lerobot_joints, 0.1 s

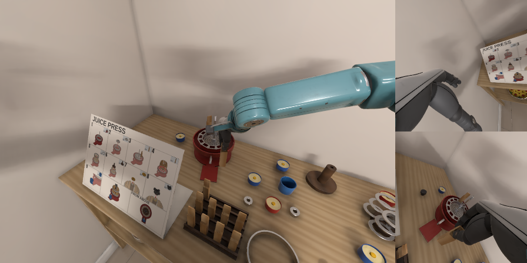R joints 123 53 -122 124 61 -72 93, 476 -250 1067, -1 0 -100, 96 -27 -1, 3, tips 15 38 124, 21 57 125, 4 56 125. L joints 83 69 -30 111 79 -107 31, 430 386 1268, 0 0 -100, -100 0 0, 96, tips 15 12 123, 21 -106 124, 4 -106 125. Torso joints 356. Base. Head -20 37. Camera 133 -30 1426, 75 -27 -60, -34 -94 0
{"right_j1.pos": 123.5, "right_j2.pos": 53.3, "right_j3.pos": -122.1, "right_j4.pos": 124.4, "right_j5.pos": 60.9, "right_j6.pos": -71.5, "right_j7.pos": 92.7, "right_grip.pos": 4, "right_thumb_x.pos": 15.1, "right_thumb_y.pos": 37.9, "right_thumb_z.pos": 124.3, "right_index_x.pos": 20.7, "right_index_y.pos": 56.9, "right_index_z.pos": 124.9, "right_middle_x.pos": 4.0, "right_middle_y.pos": 55.9, "right_middle_z.pos": 125.4, "left_j1.pos": 82.8, "left_j2.pos": 68.9, "left_j3.pos": -29.8, "left_j4.pos": 110.5, "left_j5.pos": 79.1, "left_j6.pos": -107.0, "left_j7.pos": 31.3, "left_grip.pos": 100, "left_thumb_x.pos": 15.2, "left_thumb_y.pos": 12.0, "left_thumb_z.pos": 123.1, "left_index_x.pos": 21.2, "left_index_y.pos": -105.7, "left_index_z.pos": 124.2, "left_middle_x.pos": 4.1, "left_middle_y.pos": -106.2, "left_middle_z.pos": 125.3, "t1.pos": 356.4, "forward.pos": 0.0, "left.pos": 0.0, "turn_left.pos": 0.0, "pan.pos": -20.0, "tilt.pos": 37.2}

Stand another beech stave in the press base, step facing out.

{"right_j1.pos": 123.1, "right_j2.pos": 57.8, "right_j3.pos": -123.7, "right_j4.pos": 110.8, "right_j5.pos": 69.0, "right_j6.pos": -52.9, "right_j7.pos": 58.5, "right_grip.pos": 0, "right_thumb_x.pos": 15.9, "right_thumb_y.pos": 48.6, "right_thumb_z.pos": 120.8, "right_index_x.pos": 20.3, "right_index_y.pos": 51.6, "right_index_z.pos": 123.3, "right_middle_x.pos": 4.6, "right_middle_y.pos": 52.8, "right_middle_z.pos": 124.1, "left_j1.pos": 82.5, "left_j2.pos": 68.9, "left_j3.pos": -29.9, "left_j4.pos": 110.6, "left_j5.pos": 79.0, "left_j6.pos": -106.7, "left_j7.pos": 31.3, "left_grip.pos": 100, "left_thumb_x.pos": 15.2, "left_thumb_y.pos": 12.0, "left_thumb_z.pos": 123.1, "left_index_x.pos": 21.2, "left_index_y.pos": -105.7, "left_index_z.pos": 124.2, "left_middle_x.pos": 4.1, "left_middle_y.pos": -106.2, "left_middle_z.pos": 125.3, "t1.pos": 357.7, "forward.pos": 0.0, "left.pos": 0.0, "turn_left.pos": 0.0, "pan.pos": -20.0, "tilt.pos": 37.2}
